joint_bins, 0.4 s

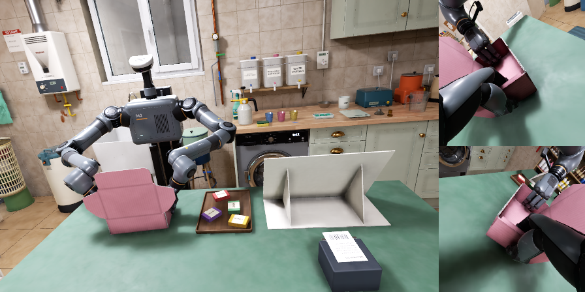R joints 50 49 -49 90 94 -68 -50, 586 -114 25, 0 -3 -100, 2 100 -3, 3, tips 17 40 121, 25 59 124, 6 60 124, -14 60 121. L joints 52 49 -52 90 95 -67 -49, 585 110 24, -1 4 -100, -1 100 4, 4, tips 17 -39 122, 25 -58 124, 6 -59 122, -14 -60 120. Torso joints 660. Base. Camera 1459 337 614, -94 1 -35, 5 99 -10

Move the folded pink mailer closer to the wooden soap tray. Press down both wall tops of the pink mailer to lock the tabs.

129 129 129 129 128 127 129 14 125 107 137 129 142 134 128 136 131 128 132 129 128 129 129 128 129 127 128 15 126 146 135 129 117 132 128 120 132 129 126 129 128 128 128 128
